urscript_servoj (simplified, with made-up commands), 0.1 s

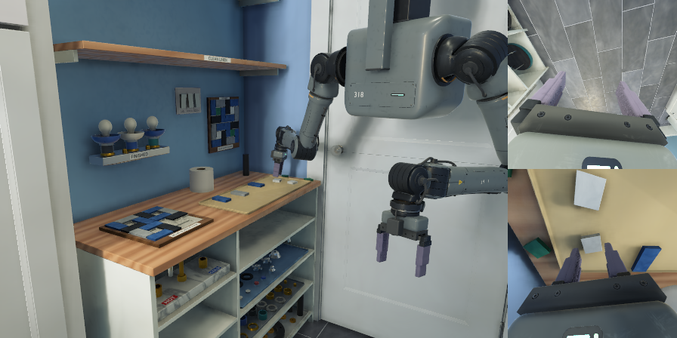R joints -3 22 120 77 -1 -93 -60, -144 -744 48, 8 -13 -99, 83 55 0, 45. L joints -29 16 -16 131 12 -95 9, 267 219 55, 9 5 -99, 2 100 5, 94. Torso joints 535. Base. Camera 1032 674 465, -57 -79 -21, -81 59 0
right: servoj([-0.0583, 0.3797, 2.0865, 1.3411, -0.0217, -1.6261, -1.0469])
right: rq_move(133)
left: servoj([-0.4977, 0.2734, -0.2822, 2.2784, 0.2049, -1.6607, 0.1568])
left: rq_move(0)
set_torso([0.535])
set_base([0.000, 0.000, 0.0000])

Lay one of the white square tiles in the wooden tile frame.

right: servoj([-0.0591, 0.3795, 2.0873, 1.3309, -0.0239, -1.6177, -1.0487])
set_base([0.000, 0.000, -0.0001])
